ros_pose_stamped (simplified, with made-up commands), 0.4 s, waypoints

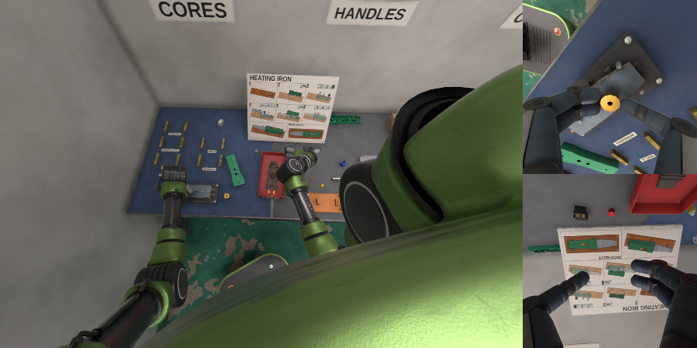R 476 -430 151, 72 -39 -57, 46 89 -3, 53, tips 0 -36 133, 12 35 134, -12 35 134. L 574 81 47, -5 -1 -100, 98 19 -5, 23, tips 0 21 130, 12 -19 131, -12 -19 131. Base. Head -28 63. Camera 88 -30 945, 39 -21 -89, -48 -88 0
right_pose: {position: {x: 0.4760, y: -0.4299, z: 0.1506}, orientation: {x: 0.202, y: 0.863, z: -0.120, w: 0.448}}
right_gripper: {position: 0.0534}
right_thumb: {thumb_x: 0.0000, thumb_y: -0.0357, thumb_z: 0.1329}
right_index: {index_x: 0.0115, index_y: 0.0347, index_z: 0.1338}
right_middle: {middle_x: -0.0115, middle_y: 0.0348, middle_z: 0.1339}
left_pose: {position: {x: 0.5743, y: 0.0806, z: 0.0474}, orientation: {x: -0.636, y: -0.771, z: 0.020, w: 0.017}}
left_gripper: {position: 0.0235}
left_thumb: {thumb_x: 0.0000, thumb_y: 0.0214, thumb_z: 0.1300}
left_index: {index_x: 0.0115, index_y: -0.0190, index_z: 0.1307}
left_middle: {middle_x: -0.0115, middle_y: -0.0194, middle_z: 0.1306}
base: {forward: 0.0000, left: 0.0000, turn_left: 0.000}
head: {pan: -0.497, tilt: 1.104}

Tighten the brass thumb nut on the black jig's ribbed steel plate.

right_pose: {position: {x: 0.4763, y: -0.4300, z: 0.1503}, orientation: {x: 0.202, y: 0.863, z: -0.120, w: 0.448}}
right_gripper: {position: 0.0535}
right_thumb: {thumb_x: 0.0000, thumb_y: -0.0363, thumb_z: 0.1327}
right_index: {index_x: 0.0115, index_y: 0.0342, index_z: 0.1336}
right_middle: {middle_x: -0.0115, middle_y: 0.0350, middle_z: 0.1331}
left_pose: {position: {x: 0.5760, y: 0.0810, z: 0.0483}, orientation: {x: -0.225, y: -0.974, z: 0.023, w: 0.009}}
left_gripper: {position: 0.0280}
left_thumb: {thumb_x: 0.0000, thumb_y: 0.0234, thumb_z: 0.1300}
left_index: {index_x: 0.0115, index_y: -0.0213, index_z: 0.1306}
left_middle: {middle_x: -0.0115, middle_y: -0.0218, middle_z: 0.1306}
base: {forward: 0.0001, left: 0.0000, turn_left: 0.000}
